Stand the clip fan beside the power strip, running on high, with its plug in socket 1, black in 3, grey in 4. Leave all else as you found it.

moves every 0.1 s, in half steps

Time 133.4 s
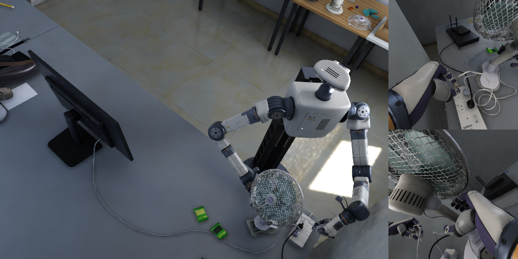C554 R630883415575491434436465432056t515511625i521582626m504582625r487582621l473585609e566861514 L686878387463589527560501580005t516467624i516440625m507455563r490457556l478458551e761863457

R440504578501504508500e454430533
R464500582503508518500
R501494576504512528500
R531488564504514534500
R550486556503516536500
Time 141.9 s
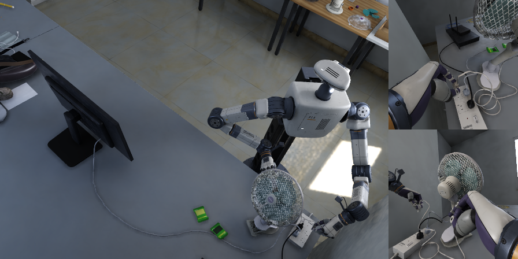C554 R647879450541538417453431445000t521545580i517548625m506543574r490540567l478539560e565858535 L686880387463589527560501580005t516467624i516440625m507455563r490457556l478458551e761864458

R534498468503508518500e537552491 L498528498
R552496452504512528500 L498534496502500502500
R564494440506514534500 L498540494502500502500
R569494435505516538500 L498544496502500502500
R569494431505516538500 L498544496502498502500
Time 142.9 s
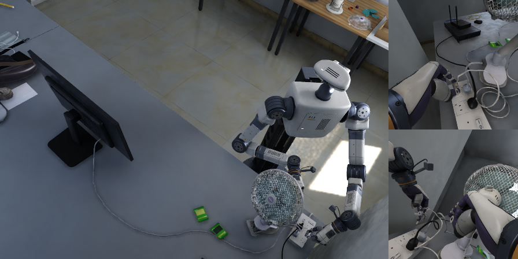C554 R671879420498555416479418447000t521545580i517548624m506543574r490540567l478539560e608891514 L684899385460587529560501580005t516467624i516440625m507455563r490457556l478458551e757868461

R519508405502508522500 L496532496502498502500
R514506417503506518500 L498526498
R511506435501506512500 L498524498
R507504462502504506500 L498514500
hold
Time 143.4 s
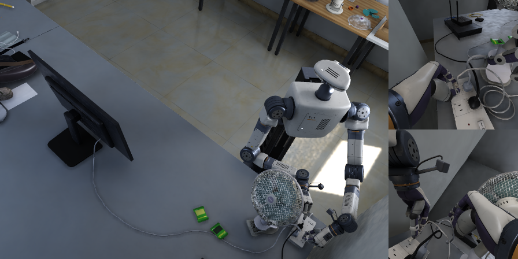C554 R675880399483555418489416447000t521545580i517548624m506543574r490540567l478539560e618891500 L684906384458586530559501581005t516467624i516440625m507455563r490457556l478458551e755869462

L500500500
hold
hold
R500500500
hold
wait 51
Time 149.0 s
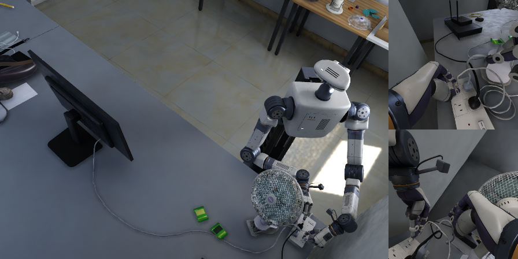C554 R675880399483555418489416446000t521545580i517548624m506543574r490540567l478539560e618891500 L684906384458586530559501581005t516467624i516440625m507455563r490457556l478458551e755869462

L498512498504504504500
L496522498506508506500
L498520498
hold
hold
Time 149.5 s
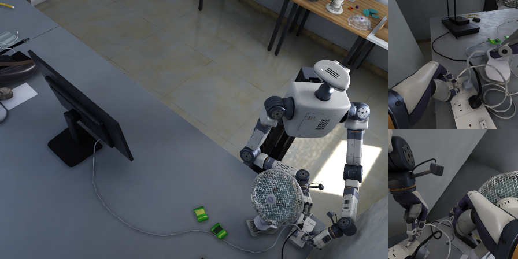C554 R675880399483555418489416446000t521545580i517548624m506543574r490540567l478539560e618891500 L683909384457584533562500578005t516467624i516440625m507455563r490457556l478458551e753868460

L500500500
hold
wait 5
L500502498
L500506498
L500506498
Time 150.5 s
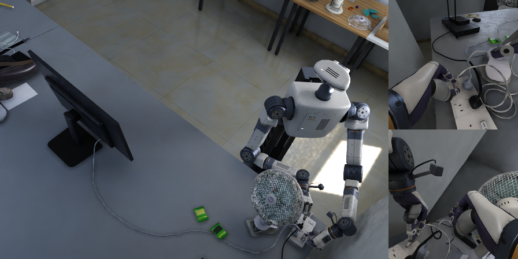C554 R675880399483555418489416446000t521545580i517548624m506543574r490540567l478539560e618891500 L683910383457584533562500579005t516467624i516440625m507455563r490457556l478458551e752868460

L500506500
L500506500
L500508500
hold
hold
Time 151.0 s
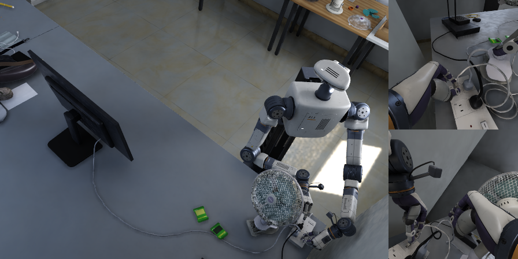C554 R675880399483555418489416446000t521545580i517548624m506543574r490540567l478539560e618891500 L683911383457584533562501579005t517468624i516440625m507455563r490457556l478458551e752868460

hold
hold
hold
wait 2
L500500502
L500496502
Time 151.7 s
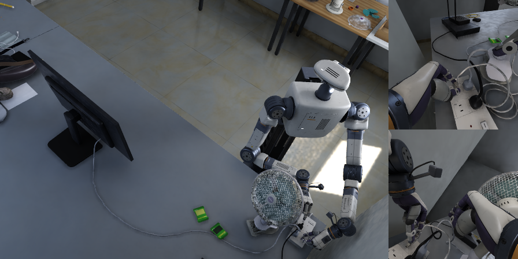C554 R675880399483555418489416446000t521545580i517548624m506543574r490540567l478539560e618891500 L683911383457584533562501579005t517468624i516440625m507455563r490457556l478458551e752868460

hold
L500496500
hold
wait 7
L502500500
hold
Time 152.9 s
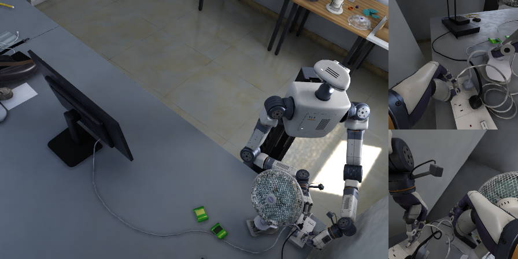C554 R675880399483555418489416446000t521545580i517548624m506543574r490540567l478539560e618891500 L683910384457584533562500579005t517468624i516440625m507455563r490457556l478458551e752868460

hold
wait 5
L500502500
L502504500
L500506500
hold
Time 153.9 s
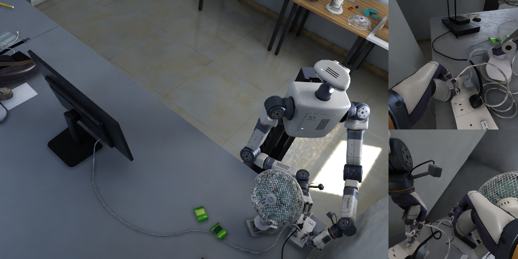C554 R675880399483555418489416446000t521545580i517548624m506543574r490540567l478539560e618891500 L683911384457584533562500579005t517468624i516440625m507455563r490457556l478458551e752869460

hold
L498502498
hold
L498502498
L498504498
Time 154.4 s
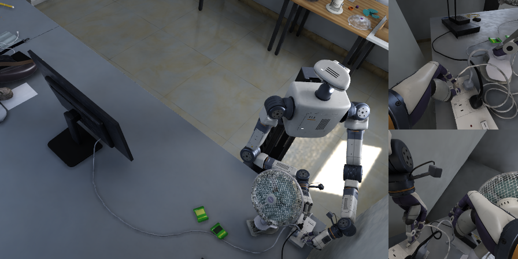C554 R675880399483555418489416446000t521545580i517548624m506543574r490540567l478539560e618891500 L683911383457584533562500579005t517468624i516440625m507455563r490457556l478458551e752868460

hold
hold
L500506500
hold
Lt501468486i506532482
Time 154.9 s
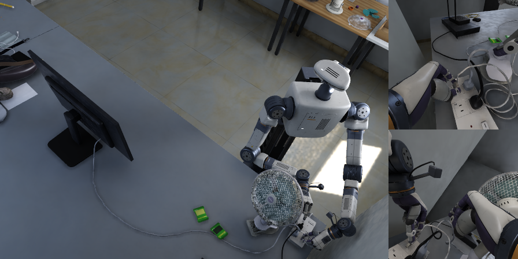C554 R675880399483555418489416446000t521545580i517548624m506543574r490540567l478539560e618891500 L683911383457584533562501579005t518468624i516441625m507455563r490457556l478458551e752868460

hold
hold
hold
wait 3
L500500500
L500496500
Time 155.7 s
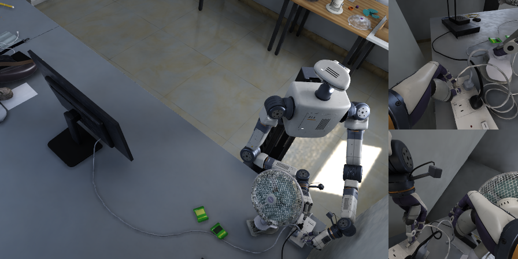C554 R675880399483555418489416446000t521545580i517548624m506543574r490540567l478539560e618891500 L683911383457584533562501579005t518468625i516441625m507455563r490457556l478458551e752868460

L500496500
L500494500
L500496502t500467486i506532483
hold
hold
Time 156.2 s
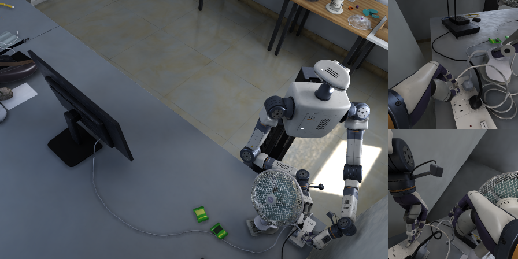C554 R675880399483555418489416446000t521545580i517548624m506543574r490540567l478539560e618891500 L683910383457584533562500579005t516468625i516441625m507455563r490457556l478458551e752868460

Lt504467485
hold
Lt508467485
hold
hold
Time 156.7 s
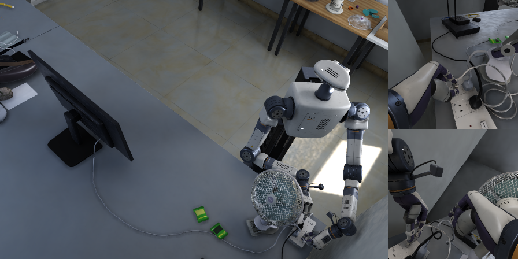C554 R675880399483555418489416446000t521545580i517548624m506543574r490540567l478539560e618891500 L683910383457584533562500579005t512468624i517441625m507455563r490457556l478458551e752868460

hold
L500498500500490494500t508467486
L500496502499482490500
L500498502499486492500
Lt508466485
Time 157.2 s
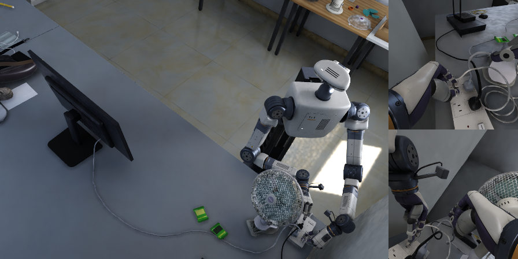C554 R675880399483555418489416446000t521545580i517548624m506543574r490540567l478539560e618891500 L683909384459586530555498583005t513468624i517441625m507455563r490457556l478458551e754870462

hold
hold
hold
hold
Lt507466485i506531484
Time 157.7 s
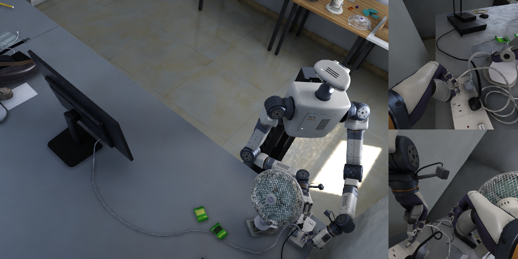C554 R675880399483555418489416446000t521545580i517548624m506543574r490540567l478539560e618891500 L683910383459586530555498583005t515468625i517441625m507455563r490457556l478458551e754870462

hold
hold
L500502500
L498504500
hold
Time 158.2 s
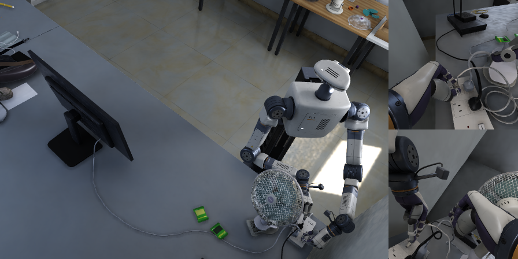C554 R675880399483555418489416446000t521545580i517548624m506543574r490540567l478539560e618891500 L683910383459586530555498583005t518469625i516441625m507455563r490457556l478458551e754870462

L500502502
Lt502466484
L502500502
L502500502
L502502502
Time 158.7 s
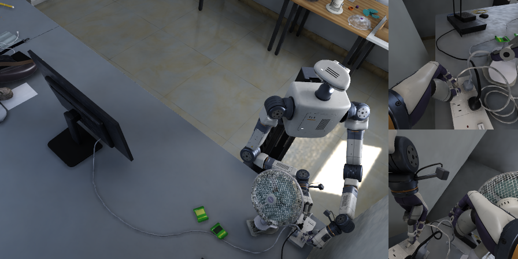C554 R675880399483555418489416446000t521545580i517548624m506543574r490540567l478539560e618891500 L683910384459586529555498583005t518468625i516441625m507455563r490457556l478458551e754870462

Lt502467486
L500504498
hold
Lt501466485
hold
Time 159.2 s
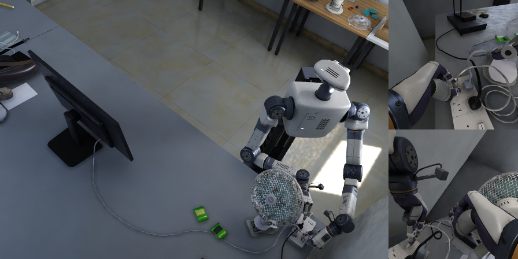C554 R675880399483555418489416446000t521545580i517548624m506543574r490540567l478539560e618891500 L683911384459586530555498583005t518468625i516441625m507455563r490457556l478458551e754870462

hold
hold
L500506500
L500512500
L500516500
L502522500t500467485
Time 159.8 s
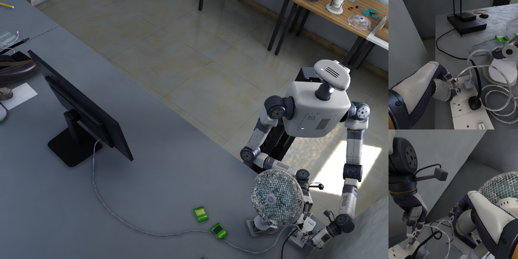C554 R675880399483555418489416446000t521545580i517548624m506543574r490540567l478539560e618891500 L683911384458586529555499583005t518468625i516441625m507455563r490457556l478458551e754870462

L502530500
L502536502
L502542502t501465484i506529485
L502546502
L502546504
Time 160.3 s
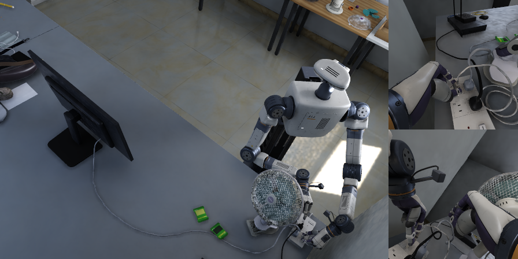C554 R675880400483555418489416447000t521545580i517548624m506543574r490540567l478539560e618891500 L683912383457586528555500583006t521470625i516444624m507455563r490457556l478458551e753870462

hold
L504544506
hold
hold
hold
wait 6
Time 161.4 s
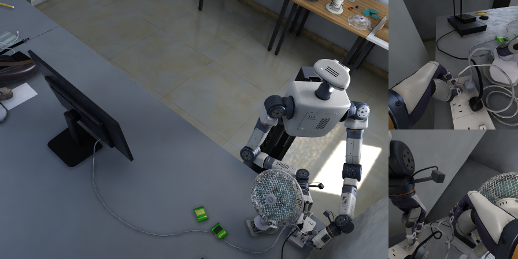C554 R675880400483555418489416447000t521545580i517548624m506543574r490540567l478539560e618891500 L683912383457586528555501583006t523470625i516444623m507455563r490457556l478458551e753870462

L508552505
L510562505
L510570505
L510576507
L511576509
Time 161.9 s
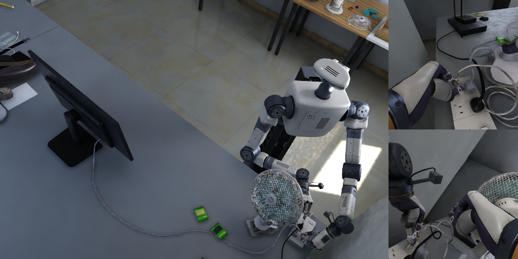C554 R674880400483554418489416447000t521545580i517548624m506543574r490540567l478539560e618891500 L683913382455585527555502583004t529469624i516444623m507455563r490457556l478458551e752870462

L513574511
Lt489469487
hold
hold
hold
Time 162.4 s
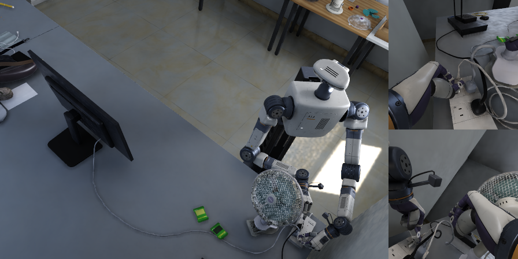C554 R674880400483555418488416447000t521545580i517548624m506543574r490540567l478539560e618891500 L682915382456585527555502583000t538457620i516444623m507455563r490457556l478458551e751870462

hold
hold
hold
hold
hold
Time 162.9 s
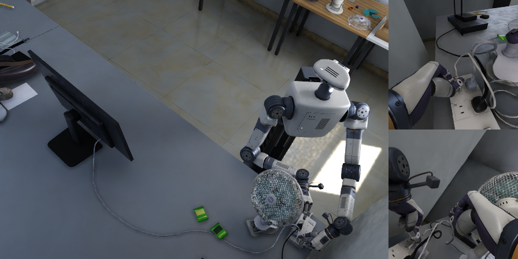C554 R674880400483555418489416447000t521545580i517548624m506543574r490540567l478539560e618891500 L683916382456586527555502583000t541451617i516445623m507455563r490457556l478458551e751870462

hold
L517552513
L521556514t479485494i505527487
L523562514
L523566514
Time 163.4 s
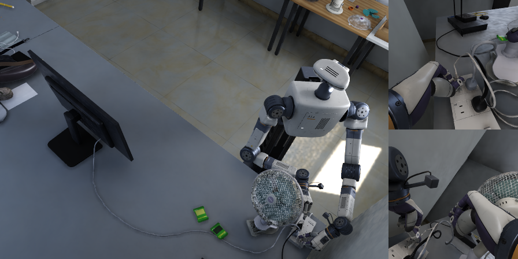C554 R674880400483555418488416447000t521545580i517548624m506543574r490540567l478539560e618891500 L683916382456585527555503583000t542450616i516445624m507455563r490457556l478458551e751870462

L521568514t479485494i505528486
hold
hold
hold
hold
hold
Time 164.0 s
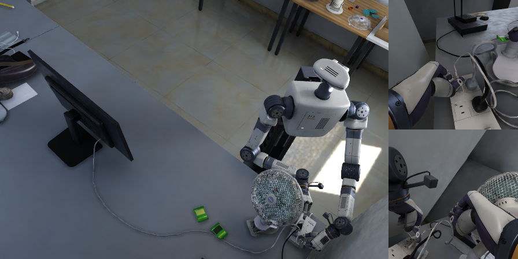C554 R674880400483555418489416447000t521545580i517548624m506543574r490540567l478539560e618891500 L683916382455585526555503583000t542450616i517446623m507455563r490457556l478458551e751870462

hold
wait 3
L527572516
L531576516
L533582518
L533586518
